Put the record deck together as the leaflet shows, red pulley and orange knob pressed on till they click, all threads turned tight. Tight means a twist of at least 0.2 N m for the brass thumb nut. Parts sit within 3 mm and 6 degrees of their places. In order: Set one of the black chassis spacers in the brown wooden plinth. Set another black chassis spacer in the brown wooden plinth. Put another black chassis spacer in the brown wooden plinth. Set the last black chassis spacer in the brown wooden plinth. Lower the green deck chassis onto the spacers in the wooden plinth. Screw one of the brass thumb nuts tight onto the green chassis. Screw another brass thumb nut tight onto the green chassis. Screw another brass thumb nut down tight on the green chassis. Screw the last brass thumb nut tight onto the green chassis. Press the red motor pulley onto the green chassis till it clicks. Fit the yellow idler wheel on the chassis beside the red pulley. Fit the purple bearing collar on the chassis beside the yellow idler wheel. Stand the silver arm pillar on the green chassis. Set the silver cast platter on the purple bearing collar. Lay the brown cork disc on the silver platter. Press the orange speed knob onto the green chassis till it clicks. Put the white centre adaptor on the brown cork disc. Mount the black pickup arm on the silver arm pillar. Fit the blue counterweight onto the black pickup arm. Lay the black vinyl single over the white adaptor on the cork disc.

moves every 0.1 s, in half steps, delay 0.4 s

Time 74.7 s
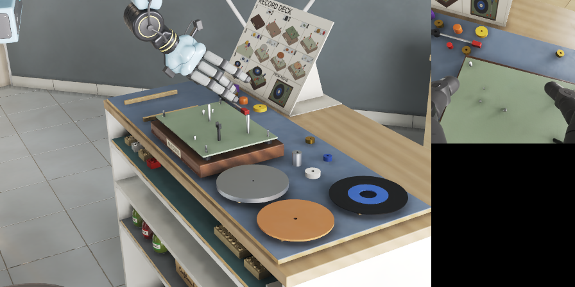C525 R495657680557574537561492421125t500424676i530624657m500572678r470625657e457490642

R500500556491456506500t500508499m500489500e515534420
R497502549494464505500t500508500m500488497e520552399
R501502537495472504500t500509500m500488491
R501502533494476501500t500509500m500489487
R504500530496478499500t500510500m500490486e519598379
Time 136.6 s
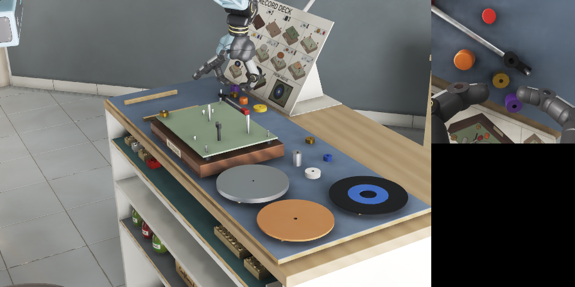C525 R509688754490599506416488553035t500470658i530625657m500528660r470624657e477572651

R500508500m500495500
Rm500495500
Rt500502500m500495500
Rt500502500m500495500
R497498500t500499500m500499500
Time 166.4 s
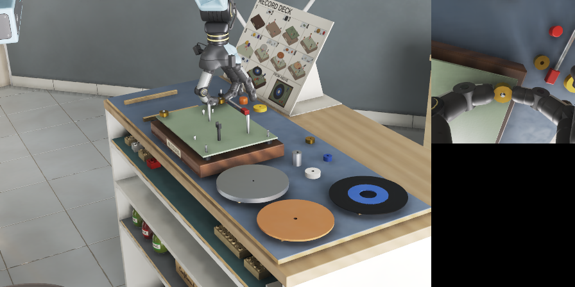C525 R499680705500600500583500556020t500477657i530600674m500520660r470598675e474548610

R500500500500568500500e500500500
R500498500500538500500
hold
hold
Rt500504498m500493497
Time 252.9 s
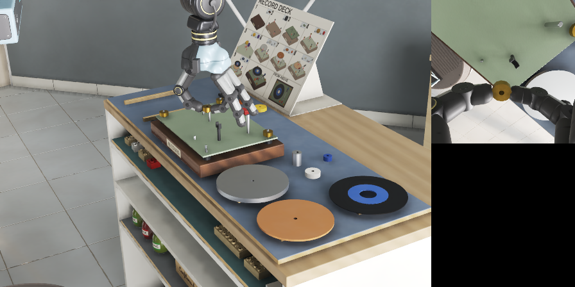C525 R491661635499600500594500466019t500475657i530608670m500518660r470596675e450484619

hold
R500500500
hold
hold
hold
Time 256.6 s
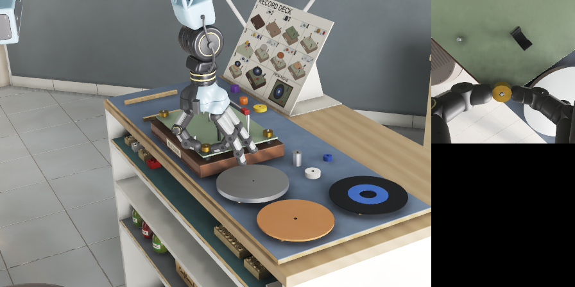C525 R490680626500600500595500469022t500475658i530611668m500519661r470603672e459498617

R503498500498604499500t500499500i500506495m500501500r500505496
R502500501500566500500
R500500500500518500500t500499500i500503498m500501500
R500500500500458500500t500499500m500501500
R500500500500412500500t500497500m500502500
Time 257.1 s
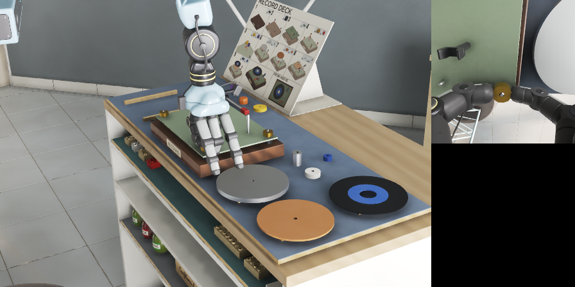C525 R490680626499600500534500406020t500476658i530615665m500519660r470614666e461498626

R500502500500390500500r500501500e495502462
R498500499500386500500t500499500
R499500502499388502500i500501499m500502500r500501499
R499500502499396502500t500504500i500504496m500498500r500505495
R500500500500434500500t500502500m500498499
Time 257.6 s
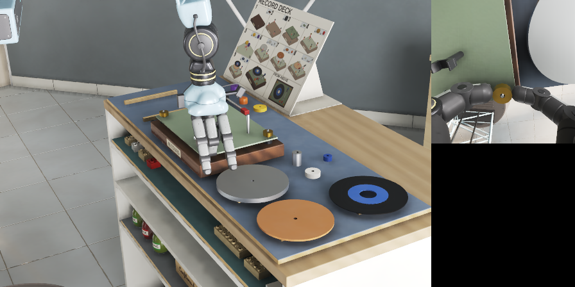C525 R490680627500600500536500407025t500474658i530621660m500522661r470618662e461498626

R500500497502484501500t500507497i500500501m500489495r500505495
R500498500500544500500t500514494i500495504m500478488r500501499
R500500500500588500500t500520489i500492506m500471481r500497502
R500498500500610500500t500517491i500492506m500475484r500495504
R500498500501614498500t500513494i500496503m500481490r500498502
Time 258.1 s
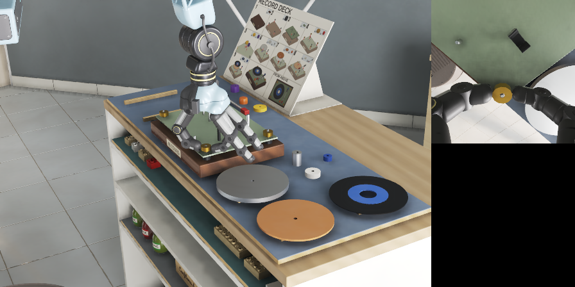C525 R490680626500600499596500470024t500474658i530623658m500522660r470618663e460499619

R503498500500614497500t500504498i500502499m500493497r500503498e504496530
R503498500498606499500t500499500i500505496m500499500r500505496
R503498500500566500500t500499500i500504497m500500499
R503500500500518500500t500499499m500500499
R500500500500458500500t500499499m500500499
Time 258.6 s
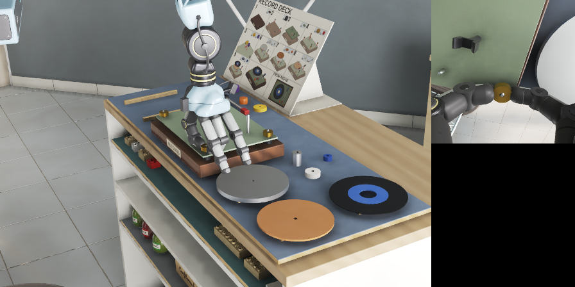C525 R490680626499600500561501421018t500477657i530615664m500518658r470612668e461498624

R499500502500412500500t500499500m500501500
R497500500499390502500t500499500
R499500502499388502500t500499500
R500500500500388500500m500500499
R500500500502396501500t500503501i500505496m500501501r500511491
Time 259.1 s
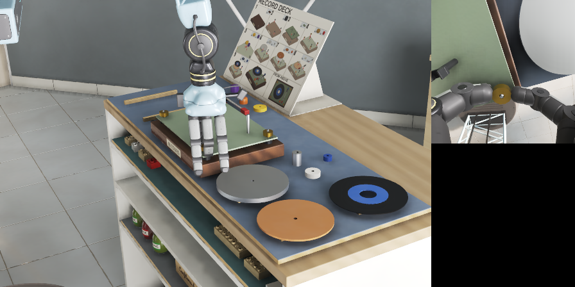C525 R490680626500600500510500401022t500475657i530620661m500520659r470614666e461498627

R498500499502434501500t500504499i500504497m500496499
R500500500500484500500t500513495i500498502m500482492r500506495
R500500500500544500500t500520489i500493506m500471481r500497502
R500498500500588500500t500521488i500492506m500470480r500491507
R502498501500610500500t500519490i500492506m500472483
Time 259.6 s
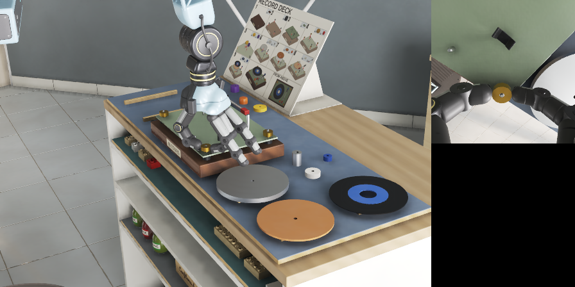C525 R490680626500600500592500461024t500474657i530621660m500521659r470616665e460498619

R503498502500614500500t500513494i500496503m500481491e504496532
R504496501498616499500t500504498i500502499m500493497r500502499
R503498500498608499500t500499500i500505496m500499500r500504497
R503498500498568499500i500504497m500500499r500504497
R503500500500520500500t500499499m500500499
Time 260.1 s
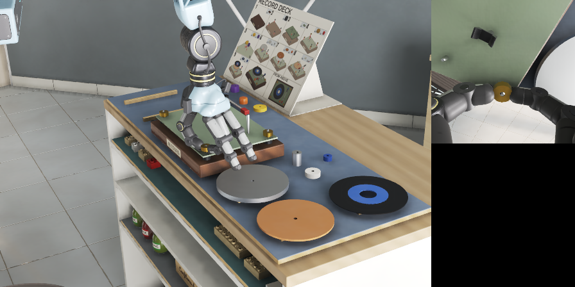C525 R490681626499600500577500436018t500477657i530616664m500518658r470616664e460498623

R502500501500460500500i500504497m500500499
R500500500500414500500t500499499i500502498m500501499e496500468
R499500502500392500500
R498500499502388501500
R498500499502388501500
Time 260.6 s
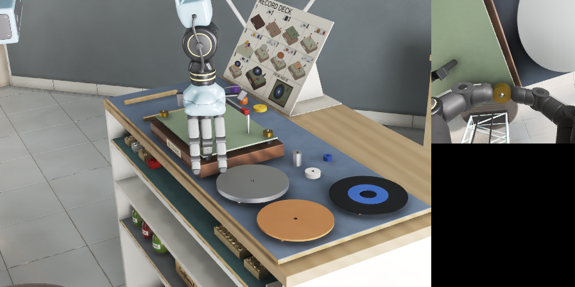C525 R490680626499600500508500400022t500475658i530617664m500520659r470619662e461498629

R500500500500396500500t500503501i500507494m500501502r500505495
R499500502500434500500t500501501i500506495m500502502
R500500500500484500500t500510496i500501499m500487495r500502498
R500500500500544500500t500519490i500494505m500473484r500493506
R500500500500588500500t500524486i500492506m500467477r500492506
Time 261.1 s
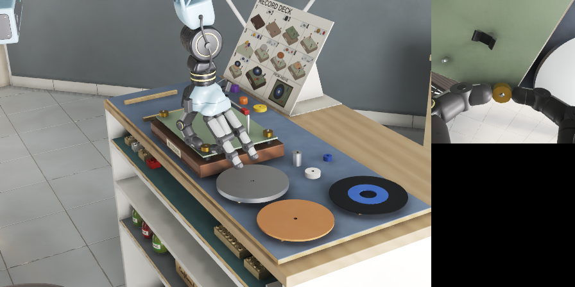C525 R490680626500600500583500445024t500474657i530618662m500521658r470619662e460498620

R502498501500610500500t500520488i500492506m500471481r500492506
R503496502500614500500t500519490i500492506m500474485r500492506
R503496500500614500500t500516492i500492505m500477488r500492505
R504498498498606499500t500514493i500492505m500480490r500492505
R504498498498568499500t500512494i500492505m500484492r500492505
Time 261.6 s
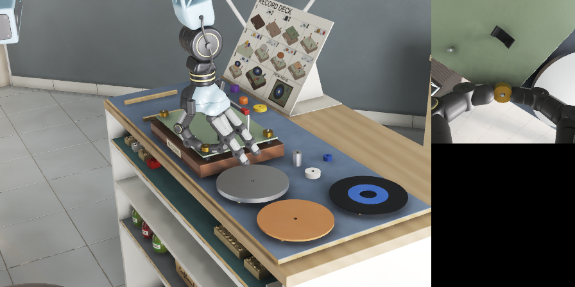C525 R490681626499600500582500443018t500478657i530618662m500518657r470617663e460498621

Rt500509496i500492505m500487494r500492505
R504498498500504500500t500508497i500492505m500489496r500492504
Rt500506497i500493503m500492496r500494503
R500500500t500506497m500493497r500495502
Ri500497501r500496502
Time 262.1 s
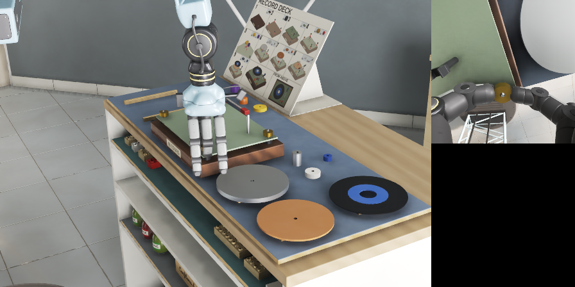C525 R490680627499600500507500400018t500478657i530606671m500519658r470606671e461498629

Ri500498501
hold
R500500500
hold
hold
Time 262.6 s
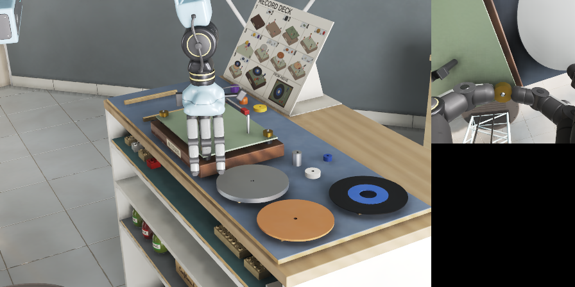C525 R490680627499600499505500400019t500477658i530596676m500519659r470595676e461498629

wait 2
R501500498t500503499m500496499
R504500498t500499500m500499500
Rm500501500
R500500500500494500500
R499502502502456501500t500500499m500501500
R499500502502414501500t500499500m500502500
R500500500500390500500t500498500m500502500
R500500500500388500500t500498500
R499500502502388501500
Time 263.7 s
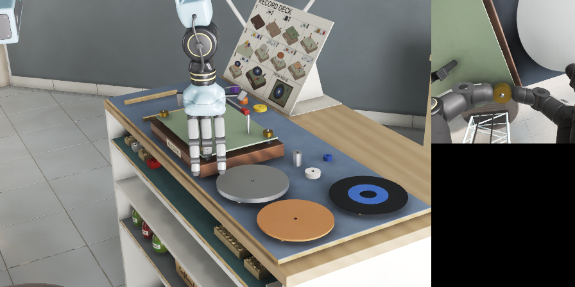C525 R490680626499600499507499400022t500475658i530595676m500521660r470594677e461498629

R498500499502396501500t500503500i500530481m500499500r500530480
R501500498500434500500t500501500
R499500502500484500500t500507497i500519487m500490495r500520487
R500500503500542500500t500515492i500502498m500477487r500500501
R500500500500588500500t500523487i500494504m500468478r500492506
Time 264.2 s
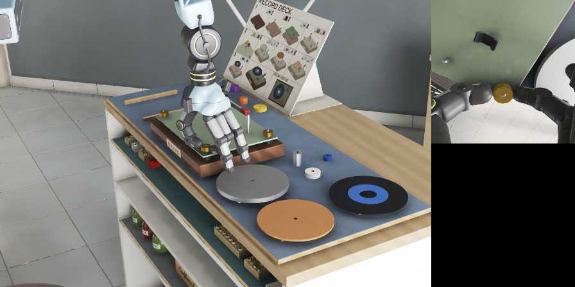C525 R490680627499600500583500444026t500474658i530595676m500523660r470594677e460498622

R500498500500610500500t500521488i500492506r500492506e503496527
R501496498500614500500t500515492i500497502m500477487r500496503
R501496498500612500500t500504498i500505496m500491497r500503498
R501498498498604499500t500499500i500509493m500500501r500505497
R500498500498566499500t500499500r500504497
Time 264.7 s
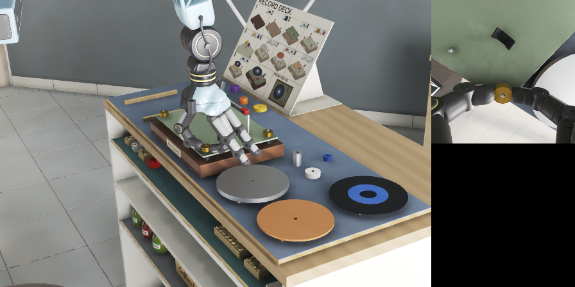C525 R490681627499600500582501443018t500478656i530617664m500519658r470618663e461499622

R500498500500518500500t500499499m500500499
R500500500500458500500m500500499
R500500500500412500500
R499500502500390500500m500500499
R498500499500386500500
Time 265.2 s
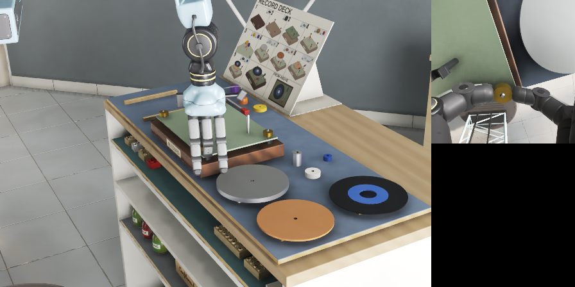C525 R490680627499600500509500400021t500476657i530613667m500520659r470618663e461498629

R500500500502388501500e494504457
R500500500502396501500t500504500i500510492m500495499r500507494
R500500500500434500500t500513495i500507494m500481491r500504497
R498500499500482500500t500522489i500502499m500470481r500499501
R500500500500542500500t500522487i500495504m500469479r500492506
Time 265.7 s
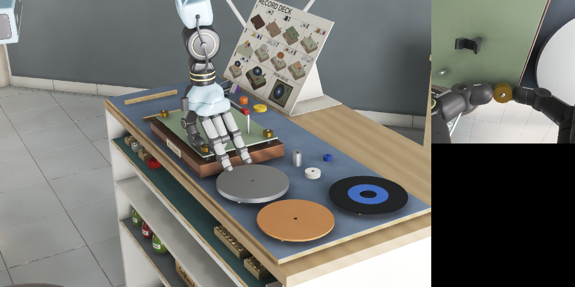C525 R490680627500600500562500422024t500475657i530614666m500522659r470618663e461498624

R500498500500590500500t500520489i500493505m500471482r500491507e504498522
R500498500500610500500t500517491i500493505m500474486r500492506
R501498498500614500500t500512494i500496503m500481491
R501498498500614500500t500504498i500502499m500493497r500501499
R501500498498604499500t500500499i500504497m500499499r500505497
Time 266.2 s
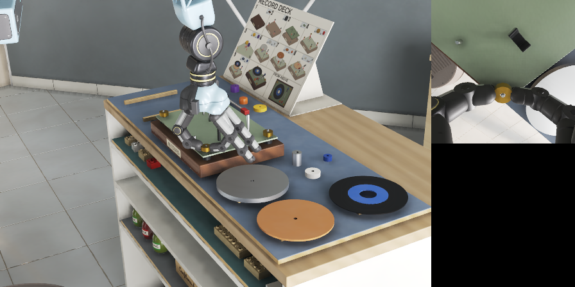C525 R490681627499600500592501460017t500478656i530617664m500519657r470618663e460499620

R500500500498566499500t500500499m500500499
R500500500500516500500t500500499
R500500500500456500500t500500499m500500499
R500500500500412500500t500499499
R499500502500390500500
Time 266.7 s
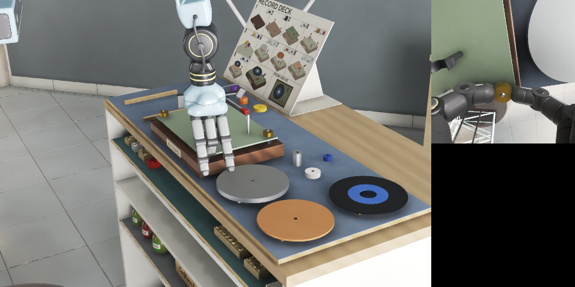C525 R490680627499600500516500401020t500477657i530613667m500520658r470613666e461498628

R498500499502388501500
R498500499502388501500e494504457
R500500500500396500500t500504500i500512490m500496499r500509492e493504458
R500500503500434500500t500514495i500509493m500481491r500507494
R500500500500482500500t500522489i500504497m500469481r500502498
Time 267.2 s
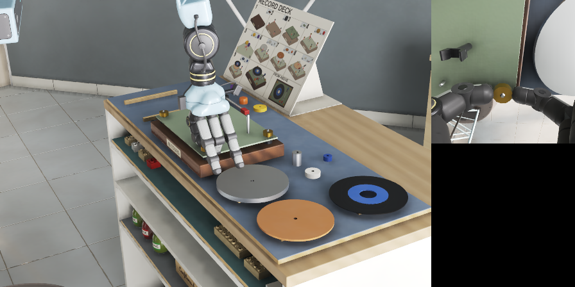C525 R490680627500600500554500416023t500475656i530612667m500522658r470615665e461498626

R500500500500542500500t500522487i500496503m500467478r500496503
R500498500500588500500t500521489i500492506m500469481r500494504
R500498500500610500500t500518491i500492506m500473485r500496503
R501498498500614500500t500513494i500496503m500480490
R501500498500614500500t500504498i500502499m500492497r500504497
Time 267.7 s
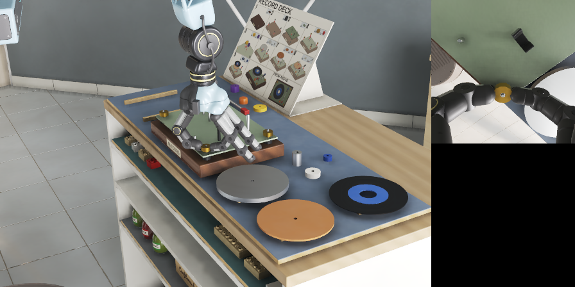C525 R490680626500600500596500471018t500478656i530619662m500519657r470618663e460499618

R501500498498604499500t500500499i500505496m500499499r500504497
R501500498498566499500t500500499i500504497m500500499
R501500498500518500500t500500499
R500502500500458500500t500500499m500500499
R500500500500412500500t500499499
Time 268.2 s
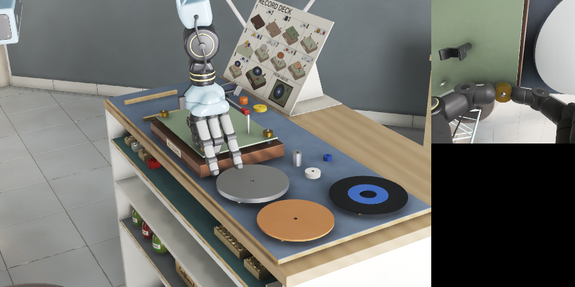C525 R490680627499600500543501410018t500478657i530611668m500519658r470609670e461498626

R499500502499390502500t500500499
R498500499499386502500e496502458
R497500500502386501500
R500500500502390501500t500504500i500509492m500496499r500515488
R500500500500430500500t500514495i500506495m500481491r500512490
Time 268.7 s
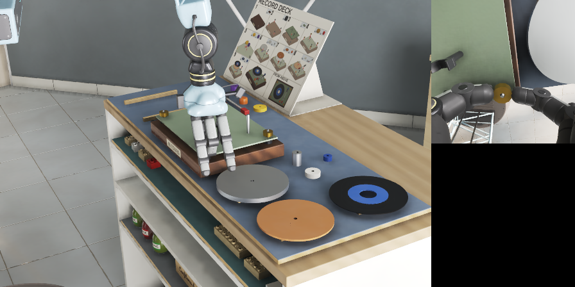C525 R490680627500600500535500406022t500476656i530615665m500521658r470609670e461498627

R500500500500484500500t500522489i500501499m500469480r500506495
R500500500500544500500t500523488i500495504m500467478r500497502
R500500500500588500500t500521489i500493505m500468480r500496503
R501500498500610500500t500519490i500494504m500470482r500497502
R503500500500614500500t500516492i500496503m500474485r500498501
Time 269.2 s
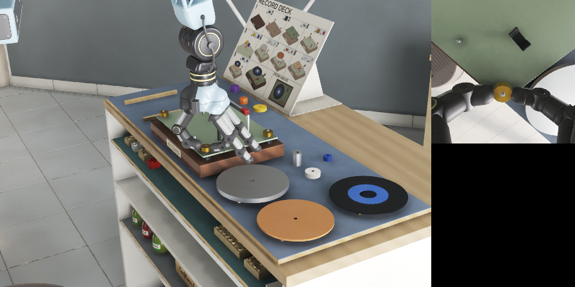C525 R490680626499600500596500470019t500477656i530619662m500520657r470617664e460499618

R503500500500614500500t500513493m500478488
R501500498500606500500t500511495i500501499m500481491r500501499
R501500498500568500500t500510496m500484492
R502500497500528500500t500508496m500485493
Rt500507497i500497502m500487494
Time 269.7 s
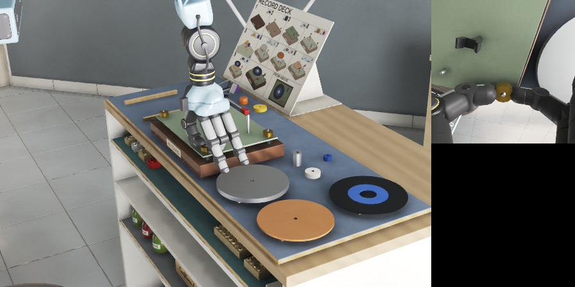C525 R490680627499600500553500415017t500479656i530607671m500519658r470607671e461498625

Rt500507497i500496502m500489495
R500500500500500500500t500507497m500490495
hold
Ri500496502
Ri500496502
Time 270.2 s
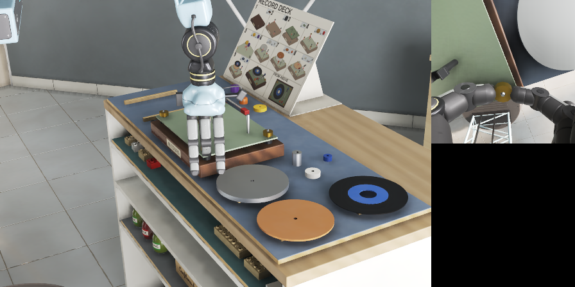C525 R490680627499600500505500400018t500478657i530607671m500519659r470602674e461498628

R500500500
Ri500497501
hold
Ri500497501
Rt500506497i500497501
Rt500503499i500499500m500495498r500503498
R501502498t500499500i500502499m500499500r500501500
Rm500501500
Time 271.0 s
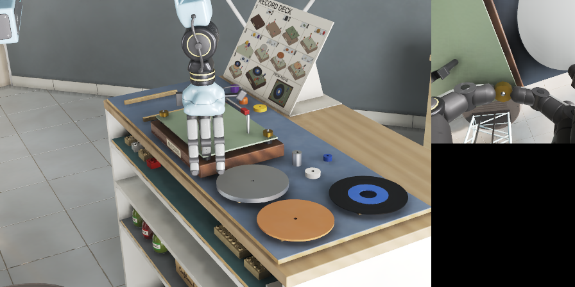C525 R490680627499600500505500400019t500478657i530596676m500520659r470602674e461498628

hold
R501502498500472500500t500499500m500501500r500501500
R500502500500426500500t500498500i500504498m500502500r500502499
R500500500500396500500t500498500i500505498m500502500r500503498
R500500500500388500500r500503498
R500500500500388500500t500499500
R500500500500390500500t500501501i500511493m500501501r500509494
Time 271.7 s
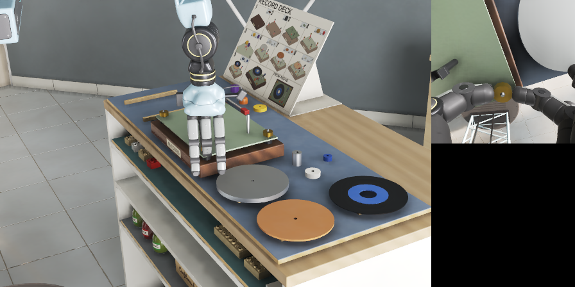C525 R490680627499600500512500401022t500476657i530597675m500521659r470603673e461498628

R499500502500418500500t500504501i500522484m500497501r500521484
R498500499500462500500t500503500i500519486m500496499r500518486
R500500500500520500500t500511495i500506495m500483491r500509493
R500500500500574500500t500518489i500493505m500472481r500498501
R500498500500604500500t500521487m500469479r500492506
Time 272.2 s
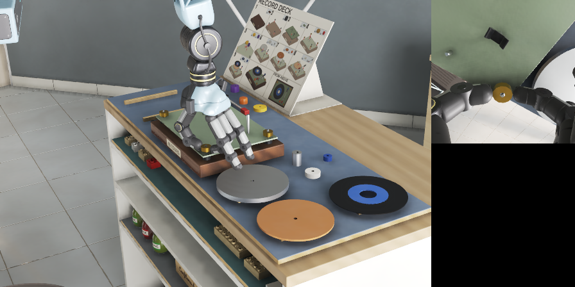C525 R490680627500600500589500455026t500474657i530605671m500523659r470606672e460498621

R501496498500612500500t500517490i500493505m500474484e502496521
R501496498500612500500t500508496i500499500m500487494r500500501
R501496498500612500500t500499501i500505496m500500501r500505496
R501496498498584499500t500499500i500506496m500501501
R500498500498540499500t500499500m500501500
